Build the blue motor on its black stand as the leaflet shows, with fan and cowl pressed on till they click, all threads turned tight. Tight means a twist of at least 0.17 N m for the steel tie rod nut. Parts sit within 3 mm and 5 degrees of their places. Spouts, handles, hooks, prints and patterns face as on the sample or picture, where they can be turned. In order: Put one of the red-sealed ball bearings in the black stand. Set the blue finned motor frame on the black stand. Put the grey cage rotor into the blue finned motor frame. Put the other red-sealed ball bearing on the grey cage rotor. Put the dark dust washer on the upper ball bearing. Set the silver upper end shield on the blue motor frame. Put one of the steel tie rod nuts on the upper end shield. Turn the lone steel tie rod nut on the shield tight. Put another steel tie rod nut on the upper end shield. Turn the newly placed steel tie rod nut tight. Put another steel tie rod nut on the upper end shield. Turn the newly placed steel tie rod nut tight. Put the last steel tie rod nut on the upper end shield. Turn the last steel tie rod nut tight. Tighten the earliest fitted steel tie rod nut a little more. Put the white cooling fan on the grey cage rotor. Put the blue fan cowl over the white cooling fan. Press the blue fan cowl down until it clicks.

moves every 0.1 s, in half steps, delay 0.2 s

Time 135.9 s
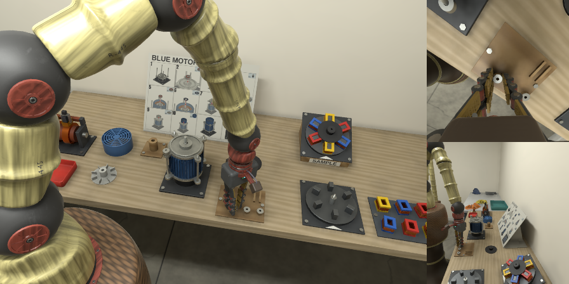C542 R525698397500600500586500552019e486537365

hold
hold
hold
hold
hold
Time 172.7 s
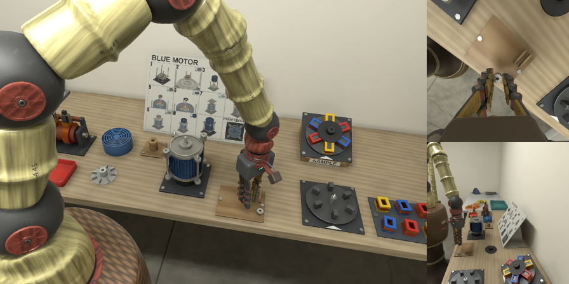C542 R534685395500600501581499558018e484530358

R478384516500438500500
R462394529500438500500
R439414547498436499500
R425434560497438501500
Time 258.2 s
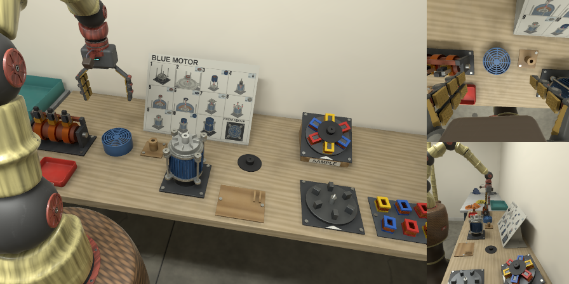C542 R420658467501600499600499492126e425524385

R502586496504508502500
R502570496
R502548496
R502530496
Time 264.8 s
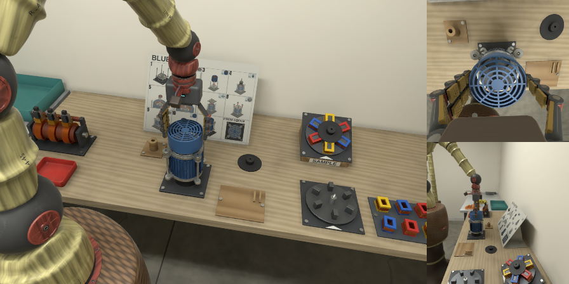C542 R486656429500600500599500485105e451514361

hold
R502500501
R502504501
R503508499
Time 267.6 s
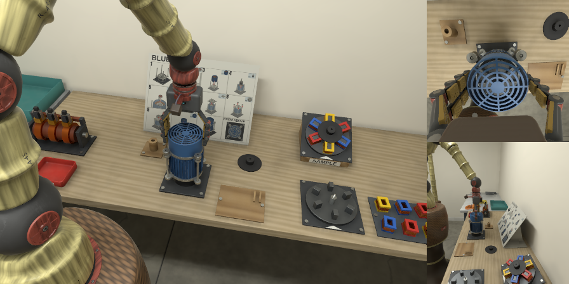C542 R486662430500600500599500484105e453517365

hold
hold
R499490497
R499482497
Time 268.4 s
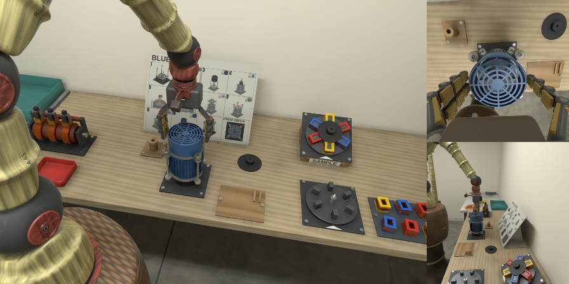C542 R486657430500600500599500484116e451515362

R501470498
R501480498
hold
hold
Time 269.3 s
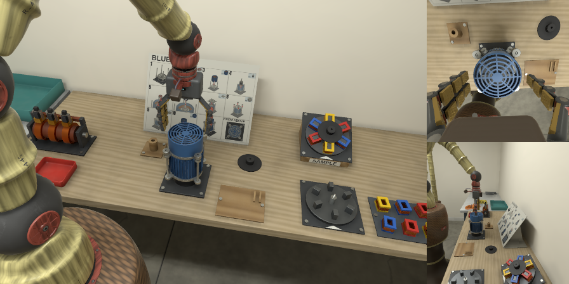C542 R486651429500600500599500484116e450512359

hold
hold
hold
hold
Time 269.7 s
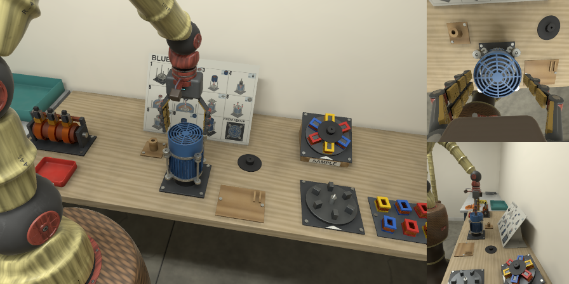C542 R486651430500600500599500484097e450513359

hold
hold
R499500497
R500504496
R500508496
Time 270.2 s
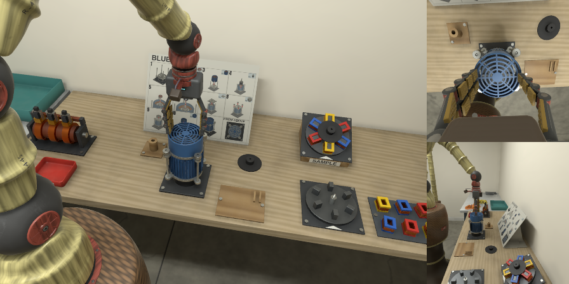C542 R486651430500600500599500484084e450513359

R500510496
R500514496
R500520496
R498524495500500500497
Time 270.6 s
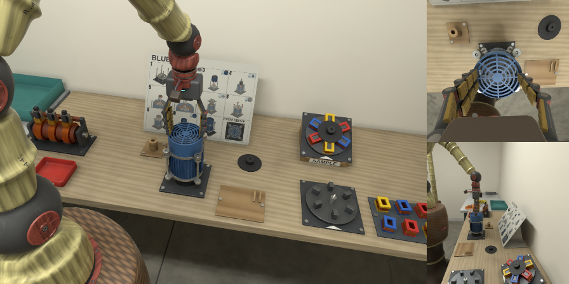C542 R486652429500600500599500484085e450513360

R498530495499500502508
R499536493
R498540492
R498544492
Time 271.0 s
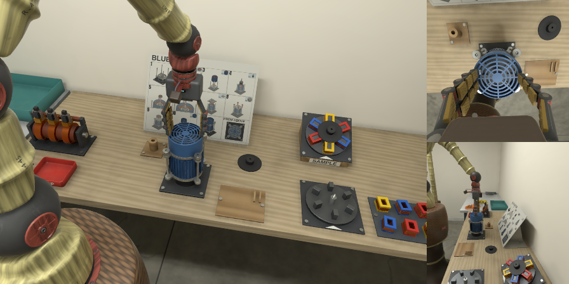C542 R486653429500600500599501484086e451513361

R498548492
R497544494498500499510
R497536494498500499504
R498514495
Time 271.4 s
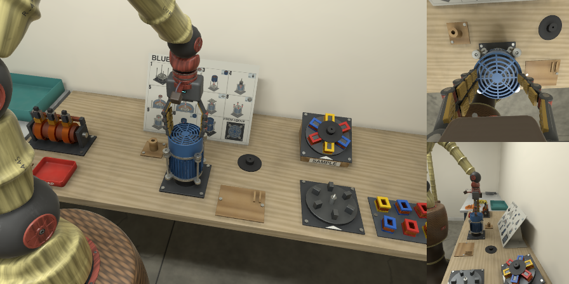C542 R486653429499600501599501484087e451514361

R500494496
R501486498
R501484498
R501482498
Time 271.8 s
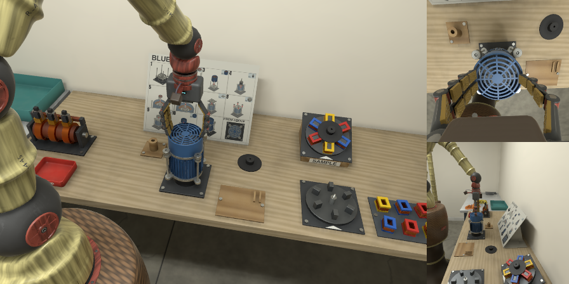C542 R486654429499600500599501484095e451514360

hold
hold
hold
hold
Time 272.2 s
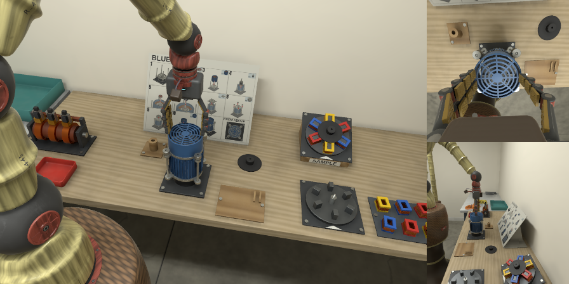C542 R486651430500600500599500484091e450513359

hold
hold
R499488497500500500535
R500476496
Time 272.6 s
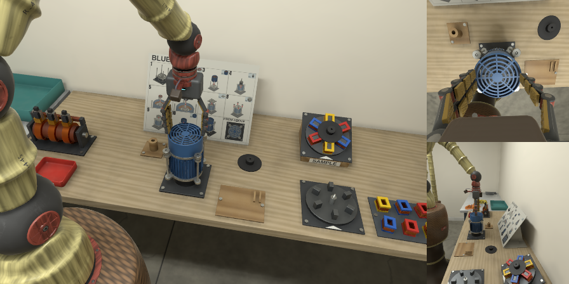C542 R486652430500600500599500484092e450513359

R500458496
R502446496
R501442498
R501448498
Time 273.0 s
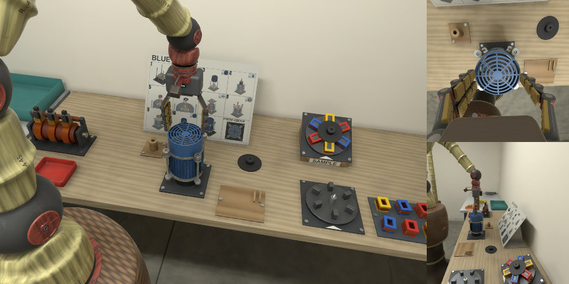C542 R486646429500600500599500484098e448510356

R501462498
R501474498
hold
hold
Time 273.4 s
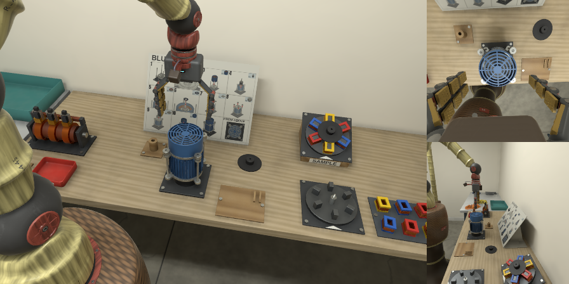C542 R486638429500600500599500484127e446508352

R500496496
hold
hold
hold
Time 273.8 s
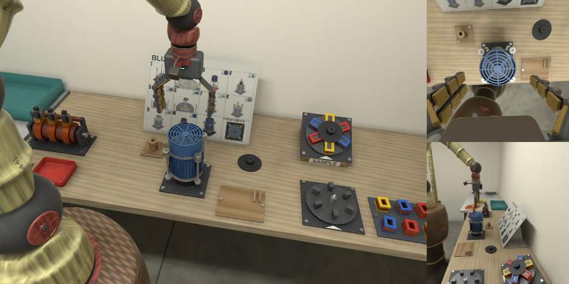C542 R486636429500600500599500484127e446508352

R501498498
hold
hold
hold
hold
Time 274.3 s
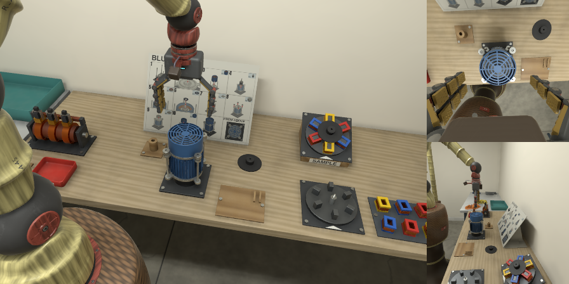C542 R486636430500600500599500484126e446508352

hold
hold
hold
hold
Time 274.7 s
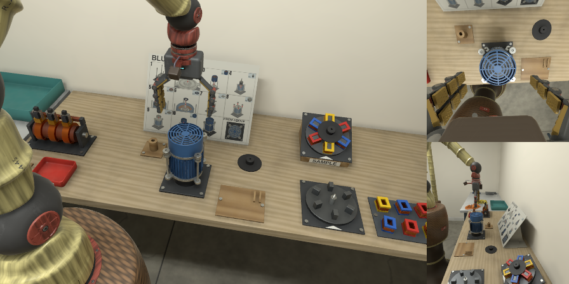C542 R486636430500600500599500484126e446508352

hold
hold
hold
hold
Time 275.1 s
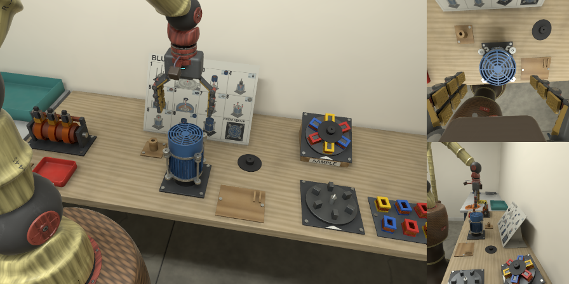C542 R486636430500600500599500484126e446508352

done
